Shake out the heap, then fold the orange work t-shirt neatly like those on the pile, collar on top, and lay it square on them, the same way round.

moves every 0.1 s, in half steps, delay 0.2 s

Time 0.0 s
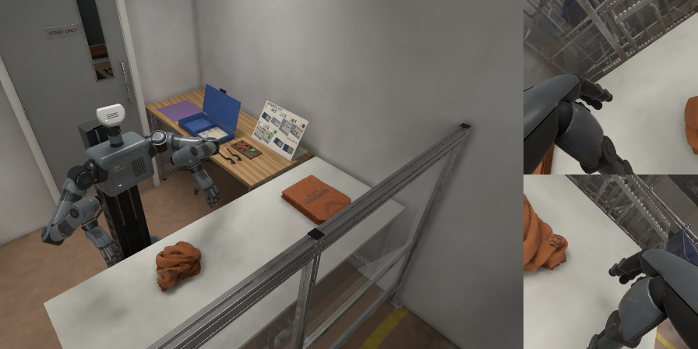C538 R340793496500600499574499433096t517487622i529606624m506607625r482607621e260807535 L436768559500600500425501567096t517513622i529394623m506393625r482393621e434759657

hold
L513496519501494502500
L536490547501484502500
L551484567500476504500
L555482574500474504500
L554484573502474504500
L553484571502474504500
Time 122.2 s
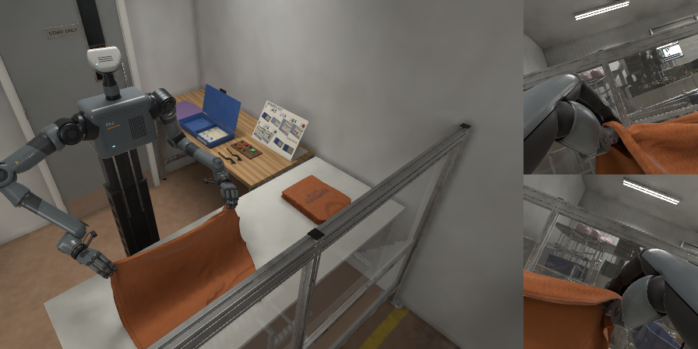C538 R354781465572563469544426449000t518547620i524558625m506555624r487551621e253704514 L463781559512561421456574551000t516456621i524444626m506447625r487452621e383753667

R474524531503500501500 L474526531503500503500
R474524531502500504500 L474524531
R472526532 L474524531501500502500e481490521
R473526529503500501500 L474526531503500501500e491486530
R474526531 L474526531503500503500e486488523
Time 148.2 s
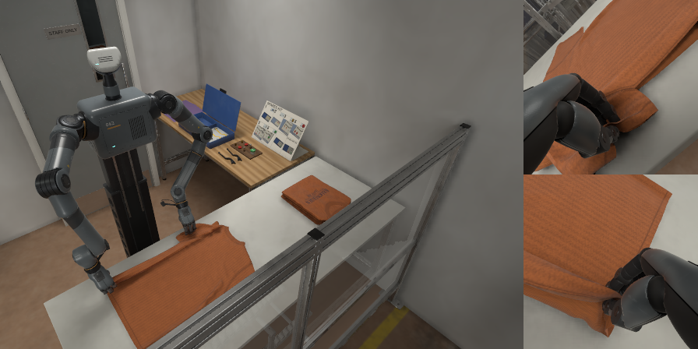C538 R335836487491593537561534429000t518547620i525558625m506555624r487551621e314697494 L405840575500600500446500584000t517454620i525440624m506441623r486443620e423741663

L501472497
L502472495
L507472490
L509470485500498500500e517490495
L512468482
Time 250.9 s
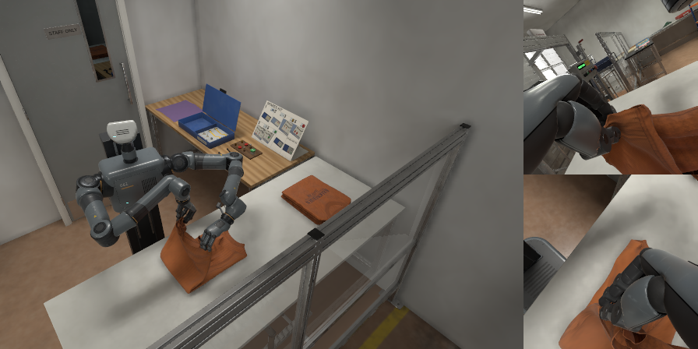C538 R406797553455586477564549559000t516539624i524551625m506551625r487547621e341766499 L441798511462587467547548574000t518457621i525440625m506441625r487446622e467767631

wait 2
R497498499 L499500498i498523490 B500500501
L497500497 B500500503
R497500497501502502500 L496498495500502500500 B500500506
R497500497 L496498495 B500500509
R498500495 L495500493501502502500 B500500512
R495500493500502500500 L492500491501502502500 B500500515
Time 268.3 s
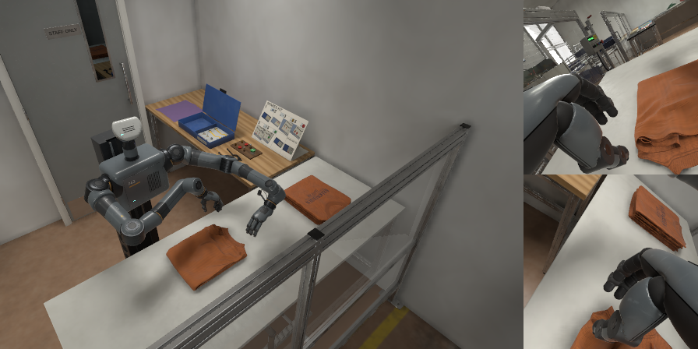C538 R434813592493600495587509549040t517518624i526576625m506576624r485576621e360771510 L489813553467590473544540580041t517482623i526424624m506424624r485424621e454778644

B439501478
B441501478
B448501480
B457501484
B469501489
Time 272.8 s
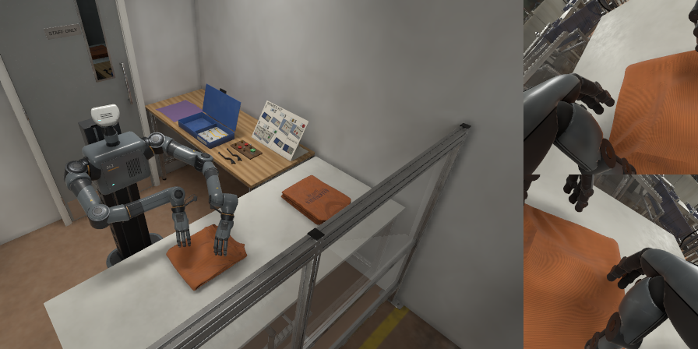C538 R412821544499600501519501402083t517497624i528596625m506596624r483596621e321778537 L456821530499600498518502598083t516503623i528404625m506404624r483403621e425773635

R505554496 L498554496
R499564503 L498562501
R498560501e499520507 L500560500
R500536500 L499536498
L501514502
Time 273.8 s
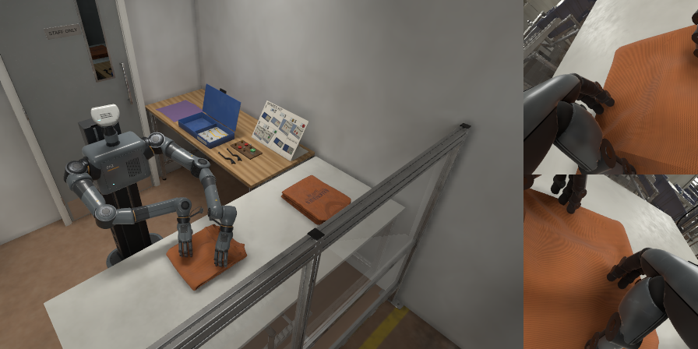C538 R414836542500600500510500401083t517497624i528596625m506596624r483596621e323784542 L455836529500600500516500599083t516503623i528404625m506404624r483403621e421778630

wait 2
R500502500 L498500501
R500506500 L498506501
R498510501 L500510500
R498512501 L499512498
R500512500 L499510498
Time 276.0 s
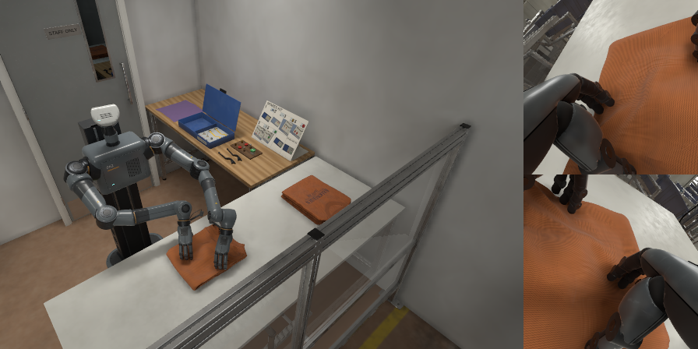C538 R414842542500600500510500401083t517497624i528596625m506596624r483596621e323786543 L455841529500600500516500599083t517503623i528404625m506403625r483403621e420780630

R501504502 L501504502
hold
R500504500
R500504500 L500506500
hold
R500506500
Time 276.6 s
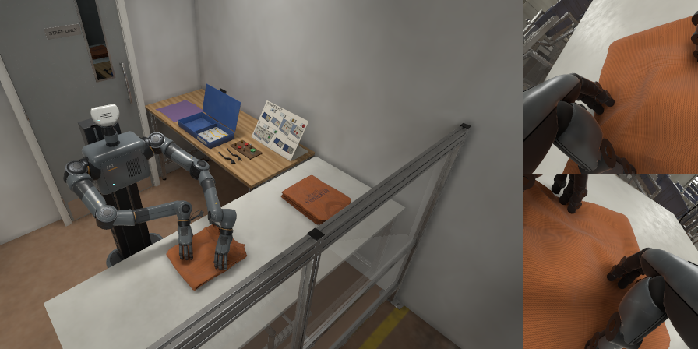C538 R414842542500600500510500401083t517497624i528596625m506596624r483596621e323786543 L455842529500600500516500599083t517503623i528404625m506403625r483403621e420780629

L501506502m500501499
Rt501500500m500501501
Rt501500500 L502506499
Rt501500499 L502506499
Lt501501500
Lm500501501
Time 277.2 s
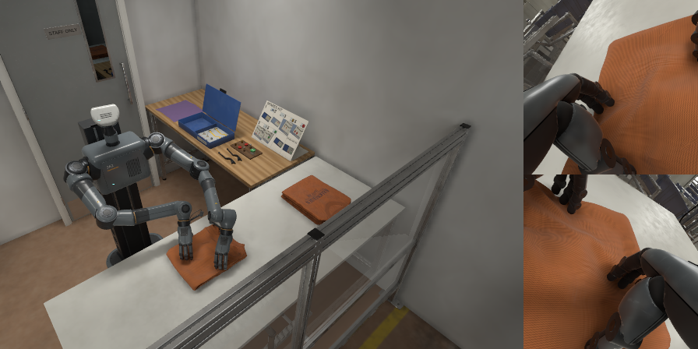C538 R414842542500600500510500401083t517497624i528596625m506597625r483597621e323786543 L455842529500600499516501599083t517503623i528404625m506403624r483403621e420780629

Rt500499500
hold
R499506498501500502500 L501506502
R496506495501496502500 L500506504503494501500
R492506491501490502500i500500499m500500499 L497508508503488501500i500500501
R488506488501488502500 L495508509502488499500t500500501
R487506486501488502500t500501501 L496508511502488499500m500502501
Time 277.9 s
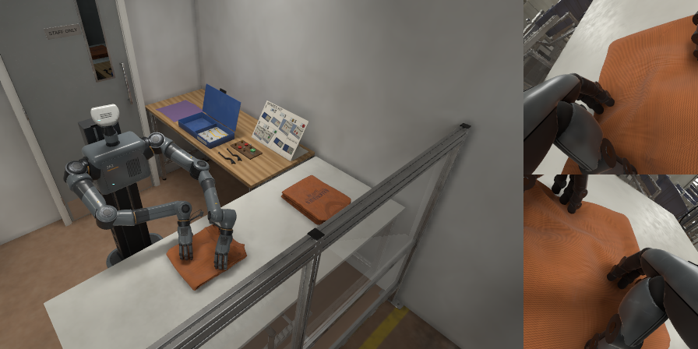C538 R413842542500600500512500401083t517496623i528596625m506596625r483597621e322786542 L455842529500600500514500599084t517504623i528404625m506403624r483403621e421781631

R490506487500488500500m500501500 L495508509503488501500t499500500i500499500
R490506487500488500500t499501501i500500501 L495508509503488501500t500493500i500502500m500503500r500504500
R488506488502488499500 L495508509503488501500t500483501i500508501m500506500
R488508488501488502500m500502501 L493508510503488501500t501472500i499514501m500509500
R490508487501490502500t499501500 L493508510503488501500i499513501m500509500r500503500
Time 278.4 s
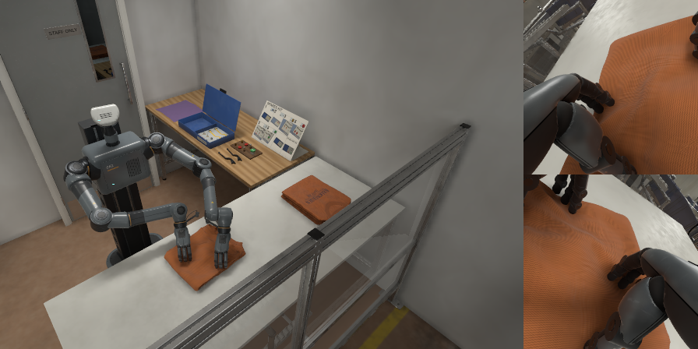C538 R411842539500600500523500403084t518496624i528597624m506596624r483597621e317786537 L453842531500600499503501600081t517500624i528404625m506402625r483405621e423782637

R490508487501488502500t498502500 L493510510503488501500t501490499i500507500r500504500
R490508487500488500500t499501500i500499500m500499500r500497500 L493510510503488501500t500495498i499510499m500511500r501509500
R491508489500490500500t499506501i500495501m500497500r501494500 L494510507503488501500t500500498i499508498m500510500r501513500
Rt500511501i499493501m500496500 L498510505t500503499i500505499m500507500r501511500
R496508495501498502500t500510501r500496500 Lt500502500i500504499m500506500r501510500
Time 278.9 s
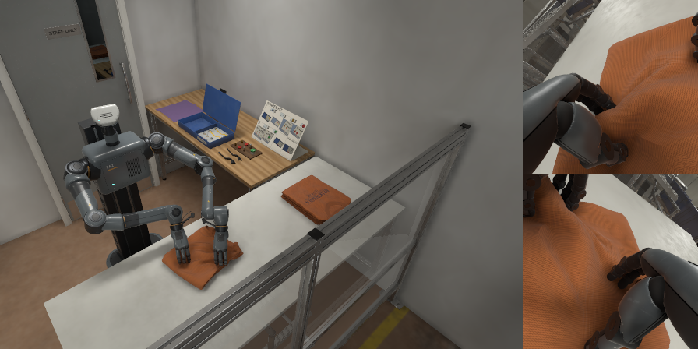C538 R408842537500600500533500406082t517497624i528596625m506596625r483595621e312786534 L452842533500600499492501600046t517478624i527417626m506414624r484413621e425782642

Rt500505500i500497500 Lt500502500
Rt500501500r500497500 L501508502t500502500i500502500
Rt499499500 Lr500503500
Rt500498500r500497500
R499508498i500500499
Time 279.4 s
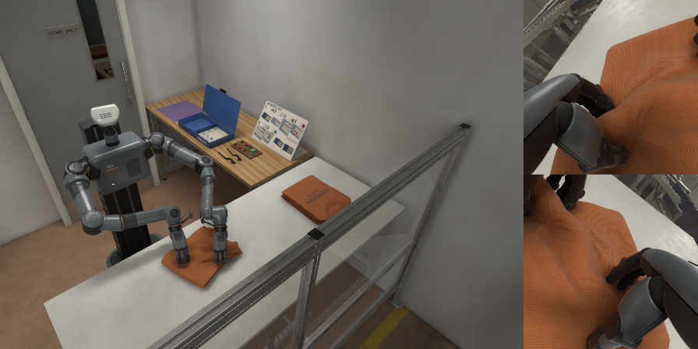C538 R408842536500600500535500406073t517502625i528592625m506593625r484588621e311785533 L451842533500600500490500600045t517482623i527421625m506421624r485426622e425782642

Rt500498499i500501500
Rt499498499 Lt500501500
hold
Ri500499500m500499500r500499500
hold
hold
Rr500499500
hold
hold
Rr500499500
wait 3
Rt500499500r500500501 Lt500502501i500499501m500499501r500499500
Rt500497500i500503500m500503500r500505501 Lt500510502i501492501m500492501r499490501
Rt500494500i501507500m500507500r499511500 Lt500519502i501485501m500482501r498480500
Rt500493500i501508500m500508500r499513499 Lt500520500i502481500m500480500r498481500
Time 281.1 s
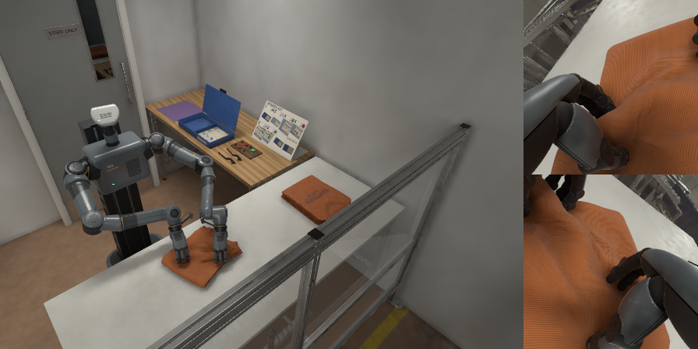C538 R408842536500600500535500406076t517500624i528592625m506593624r484588622e312785533 L451842533500600500490500600050t517486624i527419625m506420625r485424622e425782642

Rt500494499i501507499m500507500r499511499 Lt500517497i502483498m500482499r498483499
Rt500495499i500505499m500505500r499507499 Lt500512497i501488497m500488499
Rm500505500r500502500 Lt500509497i501492497m500492499
Rr500499500
R501506497t501499500 Lt500499500i500498500m500497500
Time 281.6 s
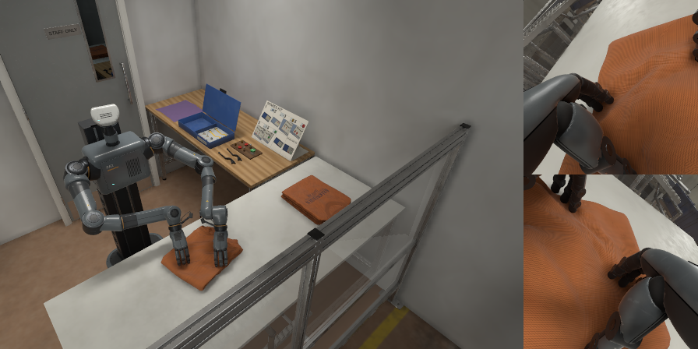C538 R408842536499600500535500406093t516492623i529602624m506600624r482602621e312786533 L451842534500600500490500599096t517511623i529396624m506397624r483400622e425782643

L499504498t500496502i500500501m500499501
Li500502501m500500501
R501504497t501501500i500499500 L499506498i500503501m500501501
Li500503501m500500501
Lt500488503i499509503m500504501r500504500
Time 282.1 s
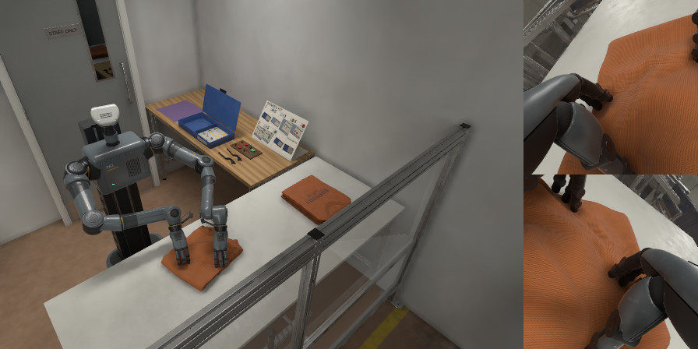C538 R408842536499600499535500406094t517491623i529602624m506601624r483601621e312786533 L451842534500600500490500599096t517509623i529396624m506396624r483400621e425782643

Rt500501500m500502500 Lt500478504i499514504m500507501
R499506498i500499501 L500506500t501474503i499516503m500509501
Lt501480501i499512502
Rt500501500i500498501 Lt501491500i500507500m500505500r500502500
Rm500501500 Lt500503499i500501499r500503500
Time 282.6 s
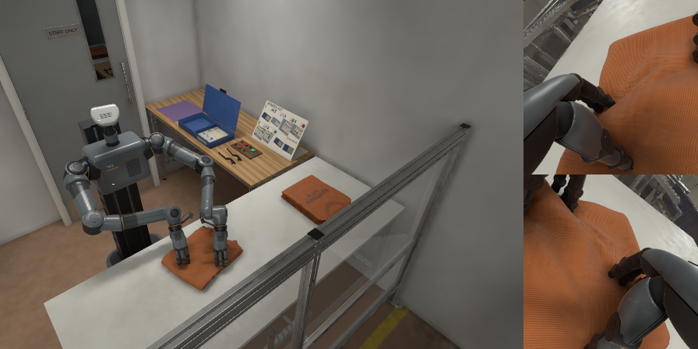C538 R407842536500600499535500406093t517492623i529602625m506602624r483601621e312786533 L451842533500600499490501599062t517485627i527410627m506403625r483403621e425782643

Ri500498500 L500508500t500510499i500498499m500500499
Ri500498500 Lt500511499i500497499m500499500r500503500
Rt500503500i500498500 Lt500510499
Rt500504501m500500501 Lt500508499i500497499
Rt500504501 Lt500507499r500501500
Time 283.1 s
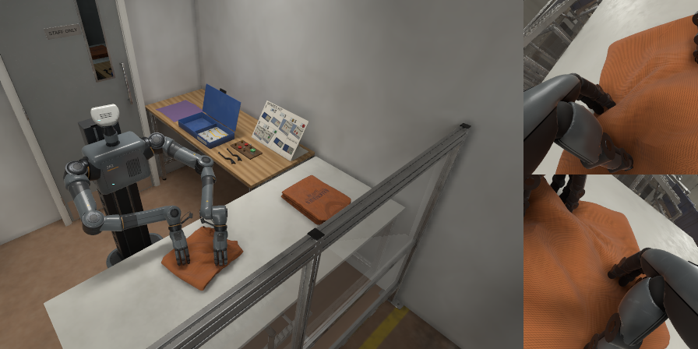C538 R408842536500600499535500406091t517493623i529601625m506602624r483601621e312786533 L451842534500600500490500599071t517493626i528408626m506404624r483407621e425782642

Li500497499m500499500
Ri500498501 Lt500504499
Rt499502500
Rm500500499 Lt500502499i500498500
Ri500498500 Lr500501500
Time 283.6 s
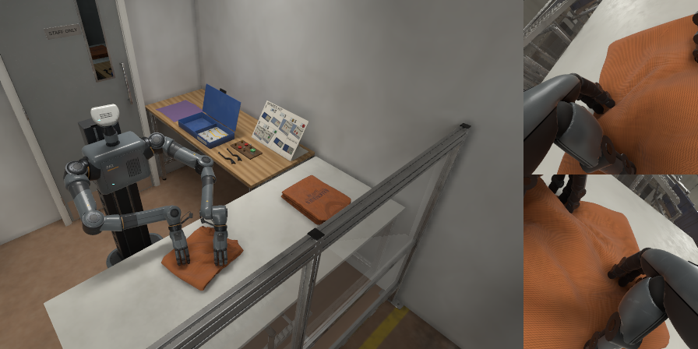C538 R408842536500600499535499406088t517496624i529601625m506601625r483601621e312786533 L451842534500600500490500599079t517500625i528406625m506403624r483408621e425782643

R501506497
hold
Rt500501500 Lm500501500r500501500
hold
Rm500500501
Rt501501501
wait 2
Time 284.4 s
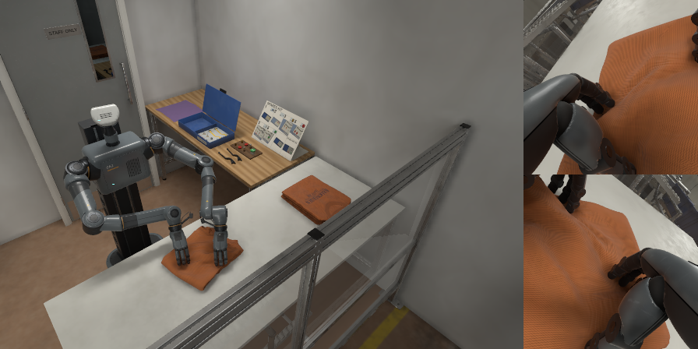C538 R408842536500600499535500406087t517497623i528600625m506601624r483601621e312786533 L451842534500600500490500599081t517501624i528405625m506403624r483409621e425782643

hold
hold
R498504495502496499500t501499499i500501501m500502500r500502500 L498506501502498499500t500502500i500498500m500499501r500498500
R494504492502492499500m500503500 L495506504502494499500t500507499i501494499m500495500r499492500
R493506488503490501500i500501500 L492506508502490499500t500510498i501490498m500491500r499489500
R493506488503488501500i500501500m500503500 L492506508503488501500t500509498i501490498m500492500r499487500
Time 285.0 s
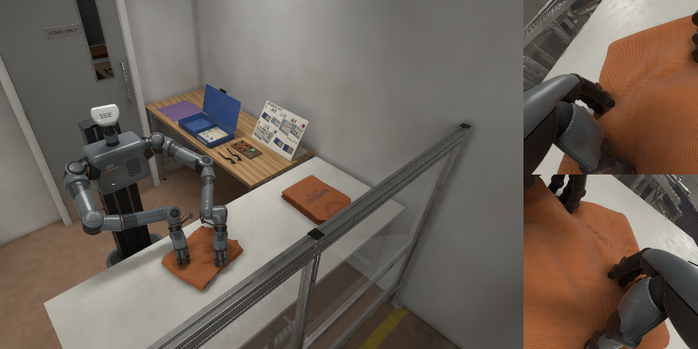C538 R407842536500600500537500407088t518496624i529601625m506601625r482602621e310785532 L451842534500600500489500599083t517502624i528405625m506402624r483408621e425782643

R493504488503490501500 L492506508503490501500m500493501
R493506488500490500500t499500500 L492504506503490501500i500495499
R493506488500490500500 L493504505503490501500m500497500
R493506490503490501500 L493506505503490501500i500499500
R493504488503490501500 L492506506503490501500i500501500
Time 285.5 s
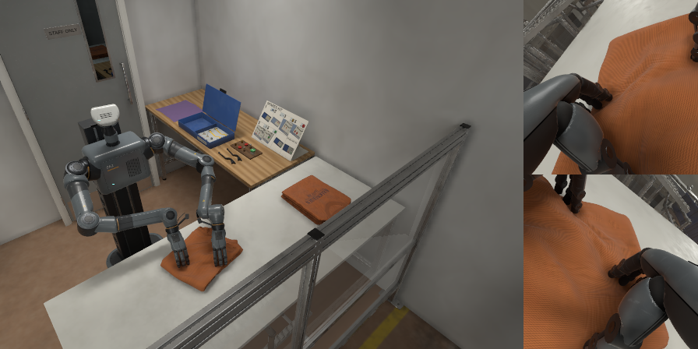C538 R406842533500600500546500411091t518496623i529603625m506603625r482603621e306785530 L449842536500600500479500598096t517512622i529392623m506391625r482393621e426783647

R493504488501490502500 L492504508503490501500m500502500
R493506490501490502500t499497500m500501499 L492504508503490501500i500502501m500503501
R493506490503490501500t499496500 L492504508500490500500m500504501
R493504488502490499500t499496500 L492504508500488500500m500505501
R493504488500490500500t500498500m500501500 L490504507503488501500
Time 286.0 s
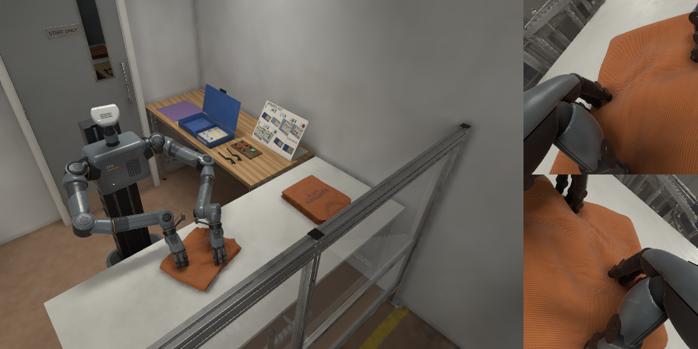C538 R404842531500600500554500416092t517494623i529603625m506603624r482603621e302784528 L447842537500600500471500596096t517513622i529393623m506389624r482393621e426785649

R493504488501490502500 L490504507503490501500m500505501
R494504492501490502500 L492504508503490501500m500505501
R495504493501492502500 L496504506m500506501
Ri500499500 L497504503501496502500
R498504496m500500501
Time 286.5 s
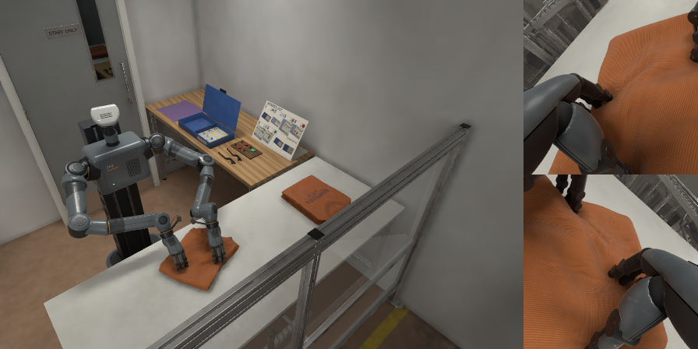C538 R403842529500600500561500421096t517491623i529603625m506603624r482603621e299783526 L445842539501600500462500593096t517513622i529394624m506391624r482393621e426786651

Lm500505501
Lm500504502
Ri500498501
R499506498m500501500
hold
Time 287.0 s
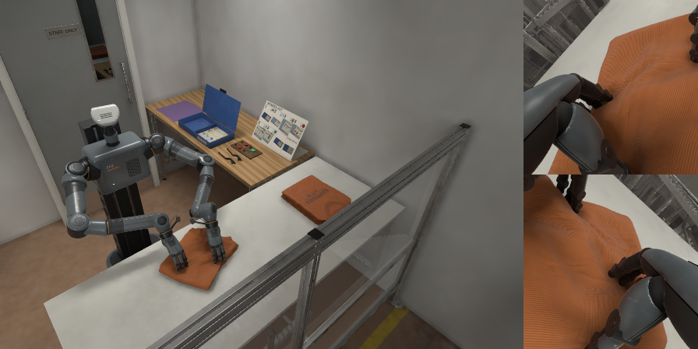C538 R402842529500600500562500422095t517491623i529603624m506603625r482603621e298783526 L445842539500600500461500592096t517512622i529394624m506393625r482393621e426786652

L501506502503500501500
Lm500503500
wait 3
Li500499500
Ri500499500
Rm500502500
Lm500503500
hold
